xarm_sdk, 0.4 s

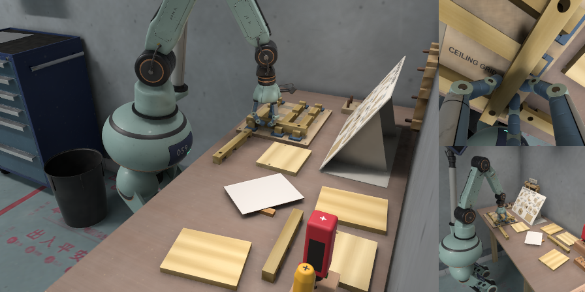R 318 161 47, 3 8 -100, 1 -100 -8, 24, tips 0 -24 146, 13 12 144, -13 12 143. Base. Camera 769 -968 620, -44 76 -48, 87 49 -2
arm.set_servo_cartesian([317.9, 160.9, 47.3, -175.6, -1.9, 0.2])
arm.set_gripper_position(142)
arm.move_thumb(0.0, -24.3, 146.2)
arm.move_index(12.9, 12.2, 143.5)
arm.move_middle(-12.6, 12.3, 143.0)
base.move(0.0, 0.0, 0.0)

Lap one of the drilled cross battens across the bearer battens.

arm.set_servo_cartesian([318.1, 160.9, 35.2, -175.6, -2.0, 0.2])
arm.set_gripper_position(53)
arm.move_thumb(0.0, -9.3, 139.9)
arm.move_index(3.3, 1.5, 136.7)
arm.move_middle(-4.3, 2.2, 137.5)
